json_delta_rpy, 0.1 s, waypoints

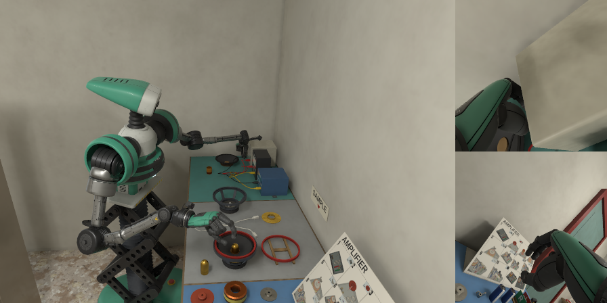R 534 -321 237, 76 -17 -63, 65 7 76, 29, tips 15 25 124, 23 68 125, 6 69 126, -10 40 66, -21 39 59. L 356 784 52, 2 9 -100, 38 -92 -8, 7, tips 14 -33 125, 22 -56 125, 6 -56 125, -10 -43 56, -22 -42 51. Base. Camera 731 -1119 886, -23 89 -38, 97 26 2

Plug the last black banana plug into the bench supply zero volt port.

{"right": {"thumb": {"thumb_x": 0.1, "thumb_y": -0.3, "thumb_z": 0.1}, "index": {"index_x": 0.0, "index_y": 0.2, "index_z": 0.0}, "middle": {"middle_x": 0.0, "middle_y": 0.2, "middle_z": 0.1}, "little": {"little_x": 0.2, "little_y": 0.0, "little_z": 0.1}}, "left": {"position": {"x": -5.6, "y": -1.7, "z": 13.0}, "rotation": {"roll": -0.3, "pitch": -0.1, "yaw": 0.0}, "grip": 0.00, "thumb": {"thumb_x": 3.4, "thumb_y": -27.0, "thumb_z": -11.0}, "index": {"index_x": -1.1, "index_y": 14.0, "index_z": -5.8}, "middle": {"middle_x": -0.1, "middle_y": 10.6, "middle_z": -5.3}, "ring": {"ring_x": -0.1, "ring_y": -0.2, "ring_z": 0.0}, "little": {"little_x": 0.3, "little_y": 0.0, "little_z": -0.1}}, "base": {"forward": -0.1, "left": 0.0, "turn_left": 0.0}}
